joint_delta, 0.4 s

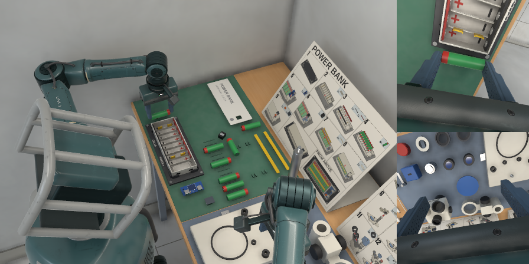R joints 141 42 -109 104 -50 98 -122, 376 -178 270, 0 0 -100, 0 100 0, 110. L joints 79 97 -75 115 90 -95 110, 320 478 60, -1 6 -100, -100 -4 1, 64. Torso joints 247. Base. Camera 85 -511 1125, 23 61 -76, 93 -36 -1

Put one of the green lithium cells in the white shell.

L498494505521530513512491 B500500500
